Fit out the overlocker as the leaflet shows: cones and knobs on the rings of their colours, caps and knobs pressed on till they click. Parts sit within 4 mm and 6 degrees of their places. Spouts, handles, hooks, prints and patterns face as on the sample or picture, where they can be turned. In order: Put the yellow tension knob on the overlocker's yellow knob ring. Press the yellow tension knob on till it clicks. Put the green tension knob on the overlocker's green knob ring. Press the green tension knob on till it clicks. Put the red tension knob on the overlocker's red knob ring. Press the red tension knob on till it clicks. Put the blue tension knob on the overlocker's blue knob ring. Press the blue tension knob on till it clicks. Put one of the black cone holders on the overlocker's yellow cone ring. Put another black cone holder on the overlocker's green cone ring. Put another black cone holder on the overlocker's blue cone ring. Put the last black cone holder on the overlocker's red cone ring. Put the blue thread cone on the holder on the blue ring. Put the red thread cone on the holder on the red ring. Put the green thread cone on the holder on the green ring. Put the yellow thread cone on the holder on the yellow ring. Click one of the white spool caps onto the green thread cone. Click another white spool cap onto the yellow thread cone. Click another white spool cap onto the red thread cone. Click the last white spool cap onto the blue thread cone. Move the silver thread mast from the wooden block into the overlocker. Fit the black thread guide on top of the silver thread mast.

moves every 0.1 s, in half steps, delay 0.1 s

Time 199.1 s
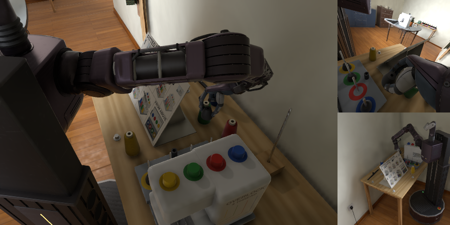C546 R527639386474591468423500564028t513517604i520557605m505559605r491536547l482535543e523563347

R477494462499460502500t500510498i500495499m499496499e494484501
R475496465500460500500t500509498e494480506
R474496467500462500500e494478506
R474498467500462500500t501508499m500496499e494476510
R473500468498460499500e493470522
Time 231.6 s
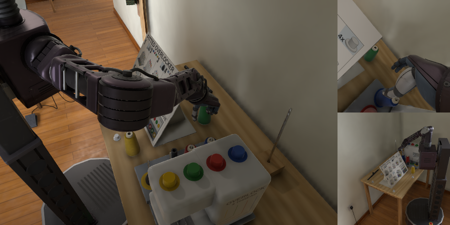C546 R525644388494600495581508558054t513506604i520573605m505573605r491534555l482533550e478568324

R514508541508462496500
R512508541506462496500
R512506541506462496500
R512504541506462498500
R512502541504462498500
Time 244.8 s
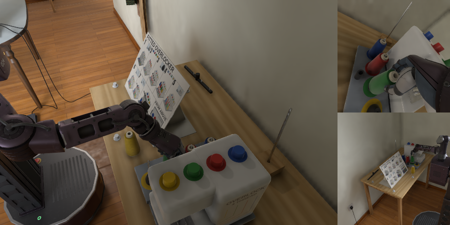C546 R496655356501600501597499477035t513514604i520563606m505562605r492536547l482535542e410604335

R498532501
R498516501
hold
hold
R498498501t500509499i500495499m500496499
Rt501500500i500499500m500499500
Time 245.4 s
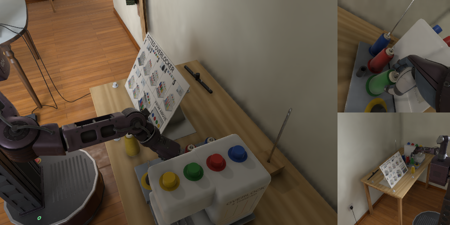C546 R496661356501600501597499476035t513514604i520563606m505562605r492536547l482535542e410607336

R498496501t500498500i500502500m500502500
Rt500496500i500504500m500504500
Rt500492500i500510500m500511500r500500501l500500501
R498494501r500498505l500499504
R498478501t500496500i500505500m500506500r500499504
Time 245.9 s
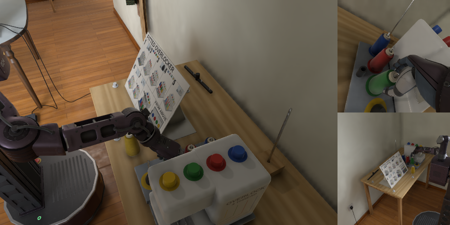C546 R496661356501600501597499476050t513508605i520570606m505569605r492536547l482535543e410607336

R498460501r500498504
R499444503t500501500r500499504l501498503
R496440505r500499504l501499503
R483446511500494500500r500500503
R465460523500488500500
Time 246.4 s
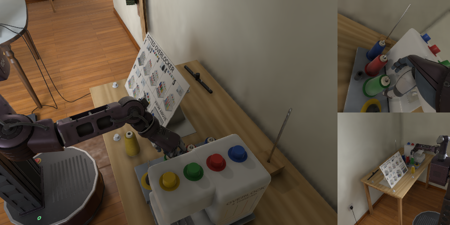C546 R496650356501600501597499477054t513506605i520573606m505573605r492533554l482532549e410604334

R442478541498482501500l500500501
R427496558498478501500
R419512569501478502500
R418522572501478502500
R418528572499478503500e483492484
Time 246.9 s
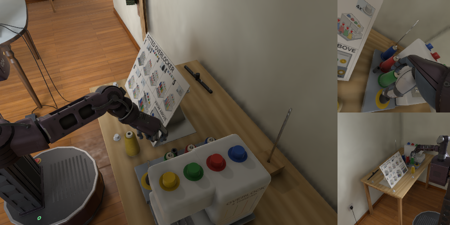C546 R479647369501600500600499493054t513506605i520573606m505573605r492534555l482533550e403600327

R417528570499478503500
R422526563501480502500
R434528550501484502500
R455530535500490500500
R476528519500494500500
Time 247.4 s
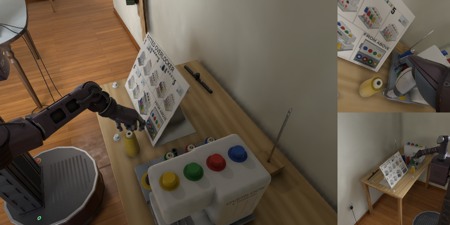C546 R461655384500600500599500510054t513506605i520573606m505573605r492534555l482533550e400600325

R491518509
R497508504
R498502501
R498500501
hold
hold
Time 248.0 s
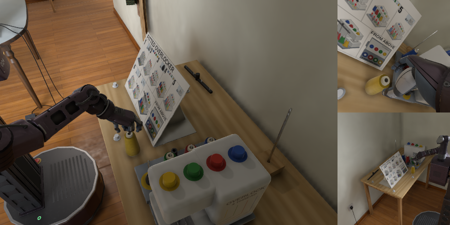C546 R459658385500600500599500512054t513506605i520573606m505573605r492534555l482533550e400601325

R499524503
R499546503
R498552501
R498542501
R500524500
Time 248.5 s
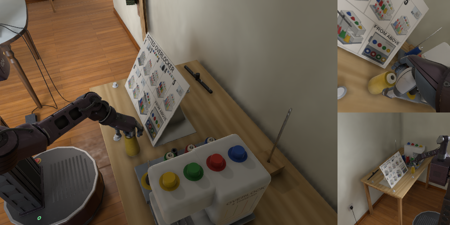C546 R459666385500600500599500512054t513506605i520573606m505573605r492534555l482533550e401604326

R499510503
hold
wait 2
R498500501t500505500i500496500m500495500
R499502503
Ri500496500m500495500
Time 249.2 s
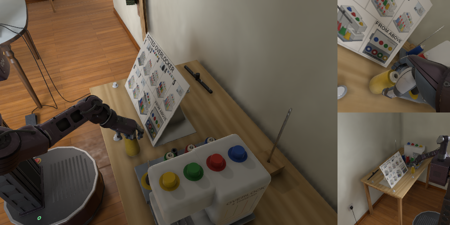C546 R459669385500600500599500512050t513508605i520571606m505570605r492534555l482533550e401606327

Rt500504500i500496500m500495500
R500500500t500504500i500495500m500495500
Rt500504500i500495500m500495500
Rt499500500i500495500m500495500
Ri500494500m500500499
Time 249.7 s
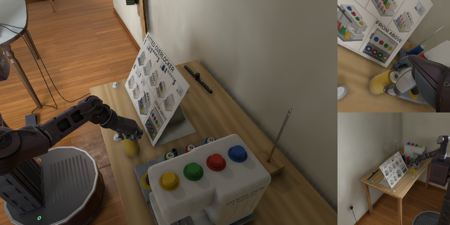C546 R459669385500600500599500512039t513513605i520565606m505564606r492534555l482533550e401606327

Rt500504499i500498499m500498499
Rt501513498i499496499m500496499r500500498l500501499
Rt502519496i499494498m500492498l501500498
Rt501514498i499494499m500494498r500500497l501500498
Ri499493499m500493498l501500498
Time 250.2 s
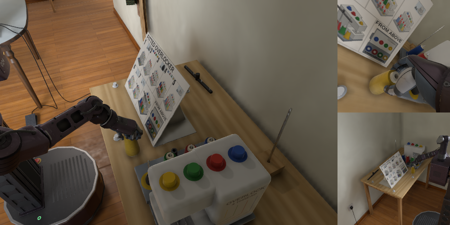C546 R459669385500600500599500512037t513514604i520563605m505563605r492534554l482533549e401606327

Rr500500498l500500498
R499492503r500500498l500500498
R498484501
R501464493r500500498l500500498
R503444480
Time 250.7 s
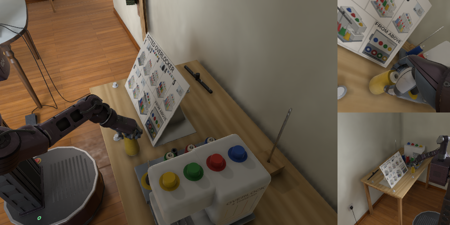C546 R459667385500600500599500512036t513514604i520563605m505562605r492534551l483533546e401606327

R509424461501504502500t501514498r500500498l500501498
R515412447499510503500t501516497i499492498m500492498
R520404442500516500500t501518497i499491499m500491498r499501499
R521406444500518500500t502519496i499491498l500501499
R527406443500520500500r500501499
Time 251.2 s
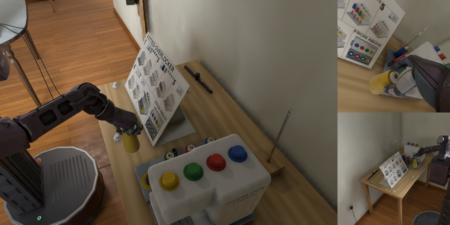C546 R463647373500600500600500504036t513514604i520563605m505562605r492534548l482534544e396594321

R535410441498524501500r500501499
R544422437498524501500
R551436433500524500500
R552456435499520498500
R546476445499516498500
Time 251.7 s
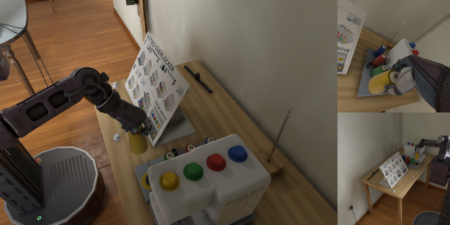C546 R473627357499600500599501483036t513514604i520563605m505562605r492535547l482535543e395589320

R531498464497510499500
R516514483498506501500
R504516495
hold
R498500501499500498500
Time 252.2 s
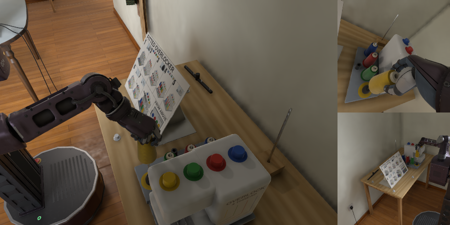C546 R479628350499600500597501477036t513514604i520563605m505562605r492535547l482535543e398591322

Rt500518496m500491497r500501499
hold
hold
hold
R498508501497500499500
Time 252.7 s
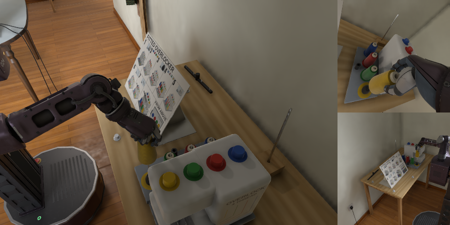C546 R479628350499600500597501477036t513514604i520562605m505562605r492536547l482535543e398591322

R497516499
R498520501497500499500
R498520501
R496528502
R498536501
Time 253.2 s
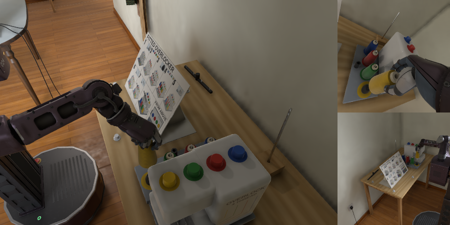C546 R479633349500600498597500477036t513514604i520562605m505562605r492536547l482535543e397591321

R499552503
R499566503
R498574501
R498574501
R498570501
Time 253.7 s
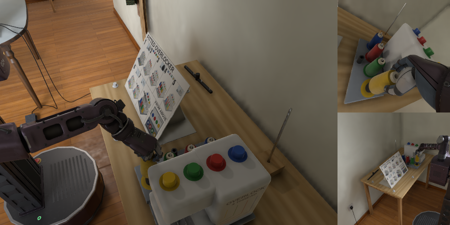C546 R479648349500600498597500477036t513514604i520562605m505562605r492536547l482535543e398595322

R499562503e505512506
R498546501e505512506
R498532501e502510504
R496518502
hold
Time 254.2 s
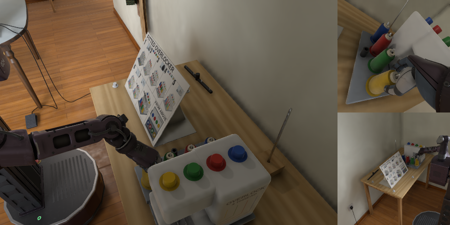C546 R479662349500600498597500477036t513514604i520562605m505562605r492536547l482535543e399599324

hold
Rt501509499i500496500m500495499
R498498501t501500500i500499500m500499500
Rt500498500i500502500m500502500
Rt500496500i500504500m500504500
R499498503t500492500i500509500m500510500r500500501l500500501
R499494503r500498505l500499504
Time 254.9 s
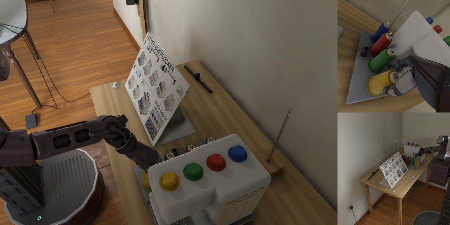C546 R479662349500600498597500477041t513511604i520565605m505564605r492536547l482535543e399599324

R499478503t500497500r500499504
R498460501l500499502
R498446501r500500502l501498503
R499442503
R496452518500494500500
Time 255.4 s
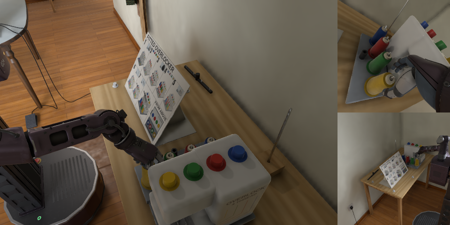C546 R479655349500600498597500477054t513506604i520572605m505573605r492534551l482533547e398596323

R493468539500486500500r500500502l500500501
R487484570500476500500
R481496593500470500500
R477502609502464499500r500500502l500501501
R477506611502464499500
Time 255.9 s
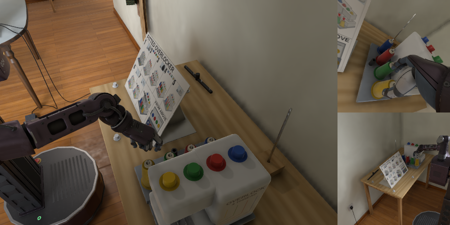C546 R477648362500600498600500491054t513506604i520572605m505573605r492534554l482532549e399596323

R477510611500466500500
R475514608501468502500
R472516611501470502500
R472516607500472500500e532528540
R470516608502474499500
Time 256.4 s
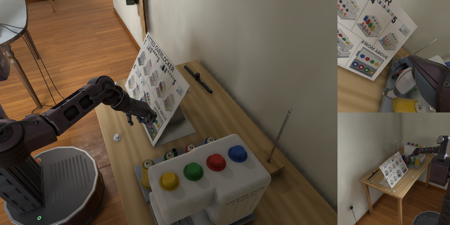C546 R471651389501600498598500521054t513506604i520572605m505573605r492534556l482533550e406604331

R468516607502476499500
R467518605501478502500
R465520606501478502500
R464522604500480500500
R461522603500482500500
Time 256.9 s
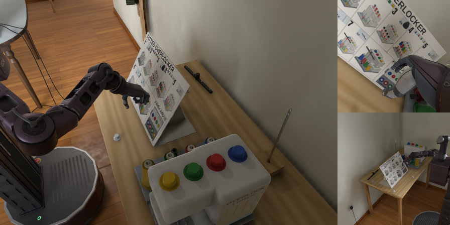C546 R462656419501600499590500543054t513506604i520572605m505573605r492534556l482533550e416615348

R458522601500484500500e522530568
R455524600500486500500
R454524598502486499500
R452526599503488501500e512522575
R449528596501488502500e514512576
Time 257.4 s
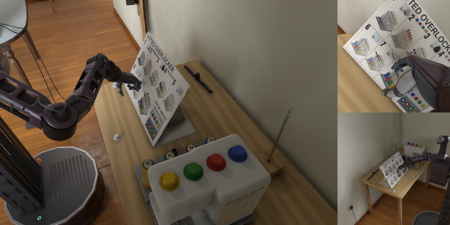C546 R452662443501600499584500554054t513506604i520572605m505573605r492534556l482533550e419622363

R446528596500488500500e509514579
R447528593500488500500
R445528594502490499500
R442532593502490499500
R443534590500490500500
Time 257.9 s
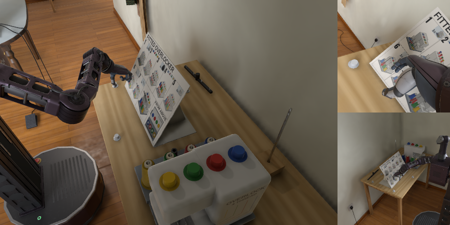C546 R439669467500600500578500562054t513506604i520572605m505573605r492534556l482533550e420627384

R447534581500490500500
R454534569500492500500e479514563
R468532546
R482528525502498499500
R491520509
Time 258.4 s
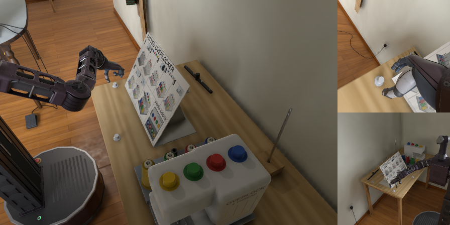C546 R427679486500600499574500567054t513506604i520572605m505573605r492534556l482533550e414633402

R496508505
hold
R498500501
hold
hold
hold
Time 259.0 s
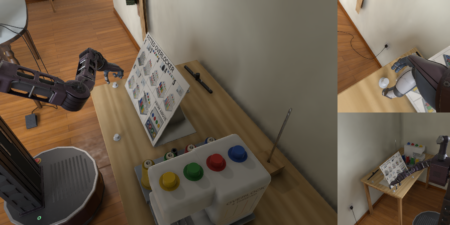C546 R427681487500600500574500568054t513506604i520572605m505573605r492534556l482533550e413634403

R497514499
R496526497
R495530498
R497524499
R498516501
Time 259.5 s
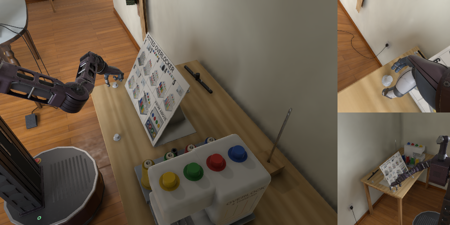C546 R426686487500600500573500568054t513506604i520572605m505573605r492534556l482533550e412635403

hold
hold
R500500500
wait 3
R498500501t500506500i500495500m500495500
R498502501
Ri500495500m500495500
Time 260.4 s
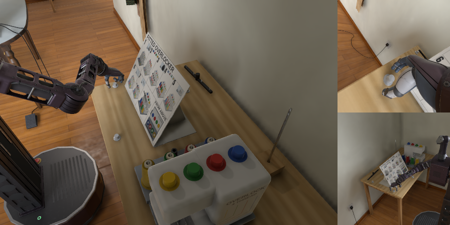C546 R426687487500600500574500568049t513508604i520570605m505570605r492534556l482533550e411636403

Rt500504500i500495500m500495500
Rt500504500i500495500m500495500
Rt500504500i500495500m500495500
Rt500504500i500495500m500495500
Rt500504500i500495500m500495500
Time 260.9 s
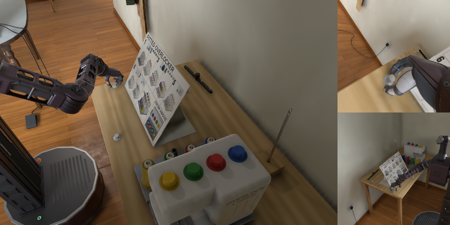C546 R426687487500600500574500568035t513515604i520562605m505563605r492534556l482533550e411636403

Rt500504500i500495500m500495500
Rt500504500i500495500m500495500
Rt499504500i500495500m500495500
Rt499504500i500495500m500495500
Rt500504500i500494500m500495500
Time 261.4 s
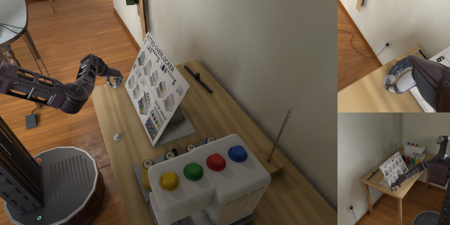C546 R426687487500600500574500568023t513520604i520555605m505556605r492534556l482533550e411636403

Rt500505500i500494500m501495500
Rt500505500i500494500m501495500
Rt500505500i500494500m500495500
Rt500503499i499498499m500499499
Rt501508498i499497498m499497498r500500499l500500499
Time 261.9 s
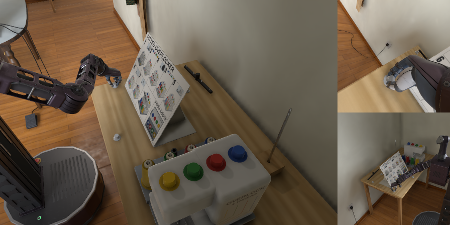C546 R426687487500600500574500568012t512524605i521548606m505549606r492534556l482533550e411636403

Rt502514496i498495497m499495497r500500497l500500498
R498498501t502515495i499493497m500494497l501500498
R498494501m500493497l501500498
R499486498t501513496i498492498r500500498l501501498
R505470488r500500498
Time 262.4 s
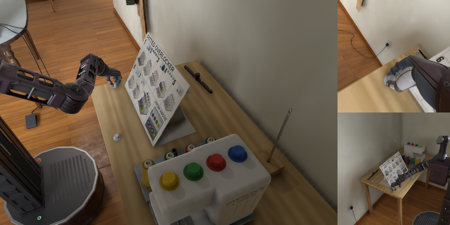C546 R426687487500600500574500568009t513526604i521548605m505549605r492534553l483533548e412636402

R513458473498502501500r500500498l500500498
R526454450500506500500e529476451
R537456429500510500500i499492497r500500498l500500498
R545458413500512500500
R547462408500514500500
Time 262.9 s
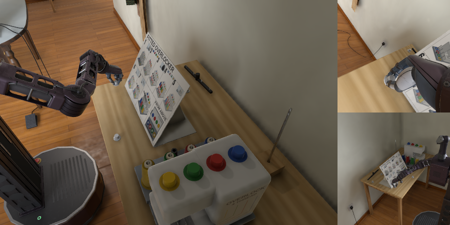C546 R433676475500600500577500564009t513526604i520547606m505549605r492534550l482533545e418631389

R549466407500514500500i498493497r499501498l500501499
R550468404500514500500
R551468406499514498500e509464417
R550468404499514498500
R546470406500516500500
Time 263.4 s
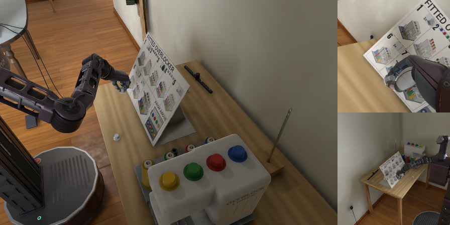C546 R445669453501600501583499555009t513526604i520547605m505549605r491535548l482534544e420626371

R547470404500518500500
R548470405499518498500
R548470405499516498500
R548470405498516501500
R549470403498518501500
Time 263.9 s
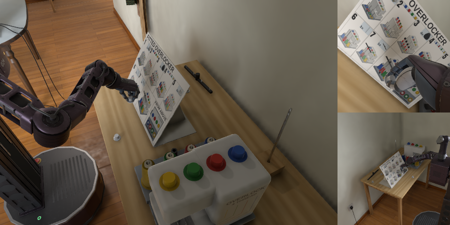C546 R457661428502600501591498542009t513526604i520547605m505549605r491535548l482534544e417617352

R551470402499518498500e479456441
R550472404499514498500e479456446
R551472404499514498500
R552472405499512498500
R551474406499510498500
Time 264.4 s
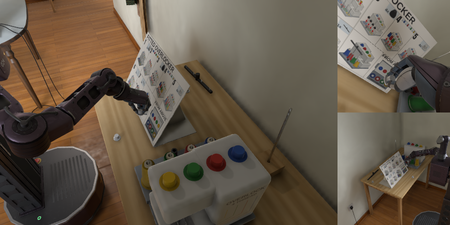C546 R470654403502600500596498529009t513526604i520547605m505549605r491535548l482534544e412607338

R551474406500510500500
R554474404500508500500
R553474407499506498500
R553476407501506497500
R553478407499506498500
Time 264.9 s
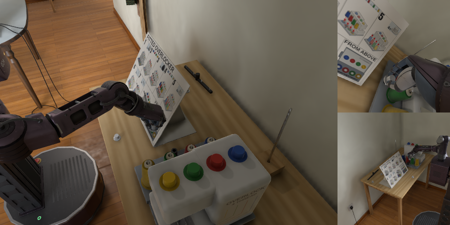C546 R484647378502600500598498522009t513526604i520547605m505549605r491535548l482534544e407600331

R550484413499504498500
R542490429499502498500
R528504454499502498500
R514514475
R504514491
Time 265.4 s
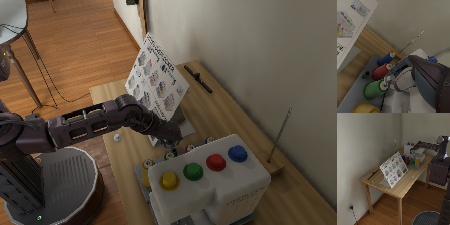C546 R496645358503600500598497519009t513526604i520547605m505549605r491535548l482534544e408600332

hold
hold
hold
hold
R498508501t501516495i498492497m500493497r500501499l500501499
R496516500t501521492i498489495m499490495
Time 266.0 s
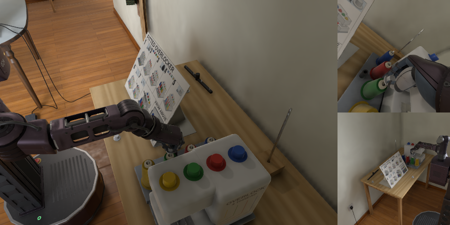C546 R497647357503600500598497519009t513526604i520547605m505549605r491535548l482534544e409600332

R496520500
R496520500t502521492
R498522501t503521492
R498522501m501489495e502504504
R498522501e502504504
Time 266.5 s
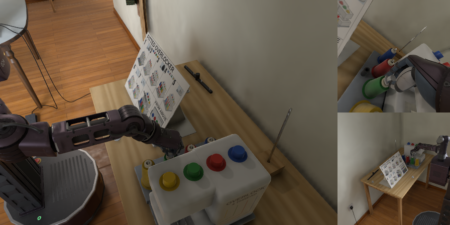C546 R496652357503600500598497519008t511527604i521546605m504549605r491536547l482535543e408602332

R498522501e502504504
R496530502
R496536502
R499536503
hold
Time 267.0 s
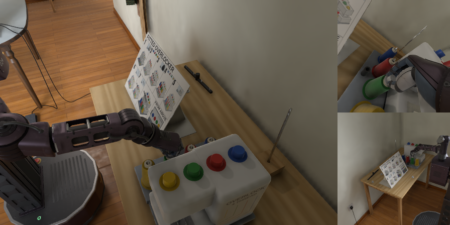C546 R496654357505600501598495518008t510526604i521545604m506549605r491536547l482535543e409602333

hold
R498536501
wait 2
R498526501
R498516501
R498506501
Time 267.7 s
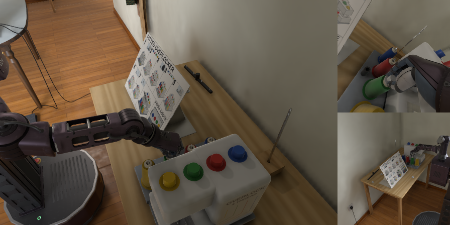C546 R497654357505600500598495518008t510526604i521545604m506549604r491536547l482535543e409602333

R496498502
R497496504
hold
R497496504
hold
hold
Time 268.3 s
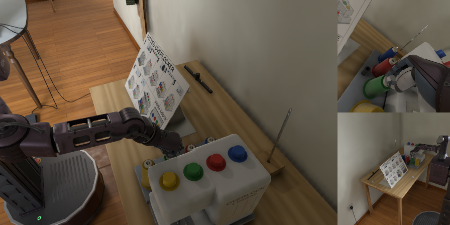C546 R496653357503600500598497519008t510526604i521546605m506549605r491536547l482535543e409601332

R498498501t502511497i498495498m499494497
Rt500501500i500499500m500499500
R498500501t500498500i500502500m500502500
Rt500496500i500504500m500505500
Rt501491500i501513500m500512500r500500501l500500501
R498496501t502489500i500517500m500514500r500497503l501497503
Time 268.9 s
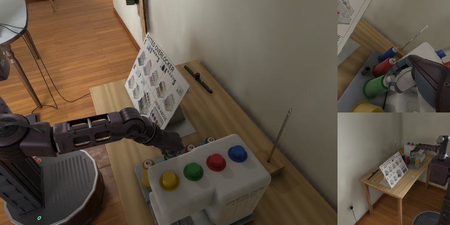C546 R496653357503600500598497519016t510523604i521549605m506553605r491536547l482535543e409601332

R498480501t502494500i499513500m499508500r500498505l500499503
R496464505t501499500i499505500r500499503l500498505
R488466515500498500500t501501500r500500502
R480480531500496500500r500500502l501499503
R466496551500492500500
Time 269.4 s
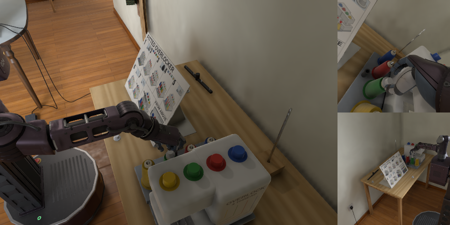C546 R495648359503600500598497519035t512516604i521563605m505563605r492534552l482533548e408600331

R452510568499488503500i499500500r500500502l501500501
R438520575499486503500r500500502l500500501
R429526575501486502500
R420528568501484502500r500500502
R413530563501484502500r500500501
